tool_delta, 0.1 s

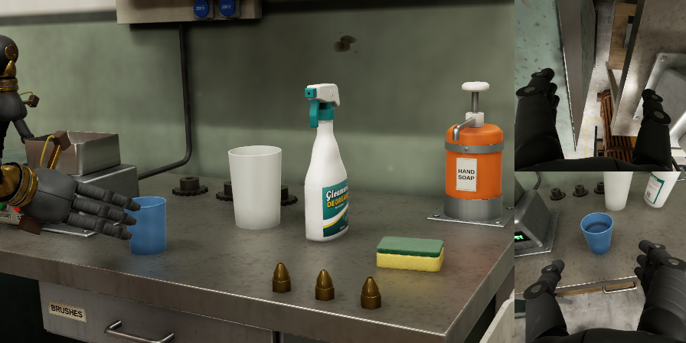R -265 295 1079, 51 49 71, 81 0 -58, 113, tips 0 -66 145, 23 64 147, 0 64 147, -23 63 147. L -566 288 1575, 0 100 0, 86 0 -51, 126, tips 0 76 145, 23 -74 147, 0 -74 147, -23 -74 147. Camera 387, -1 21 98, 100 4 0

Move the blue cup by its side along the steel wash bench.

R500500497500500500499t500500500i500500500m500500500r500500500 L500500500
